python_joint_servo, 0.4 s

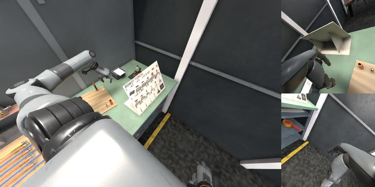R joints -47 17 -27 123 -22 -39 29, 290 -199 835, 1 1 -100, 100 0 1, 96, tips 17 -13 122, 29 106 123, 6 107 125, -18 107 121. L joints -27 72 23 84 107 -70 -72, 361 627 1002, -1 8 -100, -72 69 7, 27, tips 17 -17 124, 26 -76 125, 6 -44 75, -13 -40 67. Torso joints 797. Base. Head 40 52. Camera 106 49 1545, 48 40 -78, 64 -77 0
right.servo_j([-0.824, 0.290, -0.476, 2.140, -0.377, -0.676, 0.514])
right.gripper.move(0.096)
right.move_thumb(0.017, -0.013, 0.122)
right.move_index(0.029, 0.106, 0.123)
right.move_middle(0.006, 0.107, 0.125)
right.move_ring(-0.018, 0.107, 0.121)
left.servo_j([-0.477, 1.265, 0.403, 1.470, 1.862, -1.214, -1.252])
left.gripper.move(0.027)
left.move_thumb(0.017, -0.017, 0.124)
left.move_index(0.026, -0.076, 0.125)
left.move_middle(0.006, -0.044, 0.075)
left.move_ring(-0.013, -0.040, 0.067)
torso.move(0.797)
base.move(0.000, 0.000, 0.000)
head.move(0.698, 0.900)

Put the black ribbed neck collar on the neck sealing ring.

right.servo_j([-0.829, 0.290, -0.477, 2.142, -0.382, -0.673, 0.515])
right.move_index(0.029, 0.106, 0.124)
left.servo_j([-0.559, 1.218, 0.466, 1.462, 1.845, -1.155, -1.202])
left.move_thumb(0.017, -0.016, 0.124)
left.move_middle(0.006, -0.044, 0.076)
base.move(0.000, 0.000, -0.001)
